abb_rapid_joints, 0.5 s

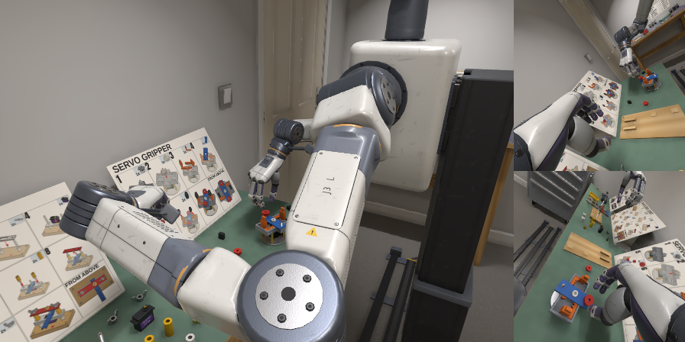R joints 41 39 -70 124 50 -60 2, 372 -14 115, 1 1 -100, 29 96 2, 27, tips 15 25 124, 24 68 125, 6 68 125, -10 41 65, -22 40 59. L joints -25 64 25 107 122 -66 -70, 409 360 222, 18 -36 -92, -40 82 -40, 40, tips 15 -19 124, 21 -74 125, 4 -74 125, -12 -75 122, -28 -77 109. Torso joints 827. Base. Camera -71 757 596, 48 -78 -39, -86 -52 -1
T_ROB_R: MoveAbsJ [40.9,39.0,-69.6,123.8,50.2,-60.5,2.4], vmax, fine, tool0;
T_ROB_R: g_MoveTo 27.3;
T_ROB_R: Set_thumb [14.6,25.5,124.3];
T_ROB_R: Set_index [24.2,67.8,125.4];
T_ROB_R: Set_middle [6.1,67.7,125.1];
T_ROB_R: Set_ring [-9.9,40.6,65.3];
T_ROB_R: Set_little [-22.0,39.8,59.1];
T_ROB_L: MoveAbsJ [-25.3,63.9,24.9,107.4,121.8,-65.5,-69.6], vmax, fine, tool0;
T_ROB_L: g_MoveTo 39.9;
T_ROB_L: Set_thumb [14.8,-19.4,124.3];
T_ROB_L: Set_index [21.0,-74.3,125.2];
T_ROB_L: Set_middle [4.1,-74.3,125.0];
T_ROB_L: Set_ring [-12.4,-74.7,121.7];
T_ROB_L: Set_little [-27.7,-77.2,109.2];
Set_torso [827.5];
Set_base [0.0,0.0,0.0];

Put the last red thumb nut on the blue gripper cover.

T_ROB_R: MoveAbsJ [43.1,30.6,-70.7,119.9,48.5,-64.0,4.6], vmax, fine, tool0;
T_ROB_R: g_MoveTo 33.7;
T_ROB_R: Set_thumb [14.6,22.5,124.3];
T_ROB_R: Set_index [23.2,70.8,125.4];
T_ROB_R: Set_middle [6.1,71.7,125.1];
T_ROB_R: Set_ring [-10.0,40.4,65.6];
T_ROB_R: Set_little [-20.9,38.8,59.8];
T_ROB_L: MoveAbsJ [-25.2,64.0,24.8,107.3,121.8,-65.6,-69.7], vmax, fine, tool0;
T_ROB_L: g_MoveTo 39.8;
T_ROB_L: Set_thumb [14.6,-18.9,124.3];
T_ROB_L: Set_index [21.0,-73.5,125.4];
T_ROB_L: Set_middle [4.1,-74.5,124.9];
T_ROB_L: Set_ring [-12.5,-74.6,121.8];
T_ROB_L: Set_little [-27.5,-78.0,109.2];
Set_base [-0.1,-0.1,0.0];
